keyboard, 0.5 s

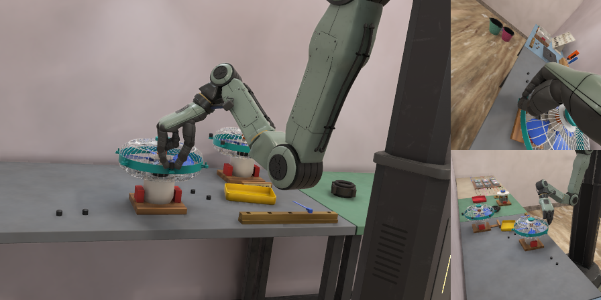R -105 297 1244, 0 100 0, -97 0 -24, 1, tips 23 43 148, 21 73 150, 8 55 73, -14 52 65. Base. Camera 466, 2 20 98, 99 -12 0

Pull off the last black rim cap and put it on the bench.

> d1 r7 w1 x1 thumb -2 -4 1 index 0 2 1 middle 0 -2 7 ring 0 -2 4
